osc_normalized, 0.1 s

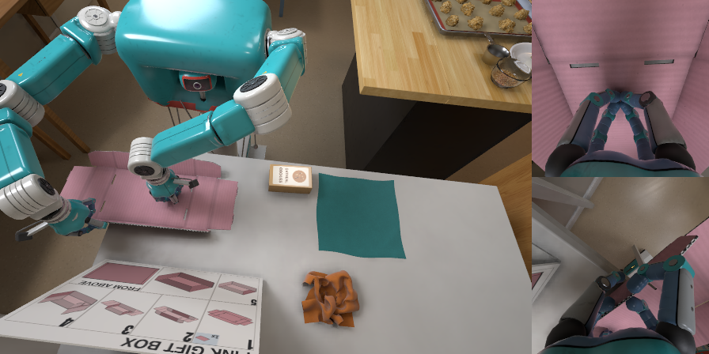R 581 -194 795, -2 0 -100, -100 0 2, 6, tips 0 0 123, 19 0 91, 0 20 91, -19 0 91. L 455 -14 775, 1 0 -100, 71 71 1, 4, tips 0 9 123, 8 0 123, 0 -8 123, -9 0 123. Base. Camera 726 267 1488, -47 -1 -88, -12 99 5

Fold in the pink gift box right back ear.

[0.011, -0.032, -0.008, 0.000, 0.000, 0.000, 0.89, 0.000, 0.000, 0.000, 0.000, 0.000, 0.000, 0.000, 0.000, 0.000, 0.000, 0.000, 0.000, 0.000, 0.000, 0.000, 0.000, 0.000, 0.000, 0.90, 0.000, 0.000, 0.000, 0.000, 0.000, 0.000, 0.000, 0.000, 0.000, 0.000, 0.000, 0.000, 0.000, 0.000, 0.000]
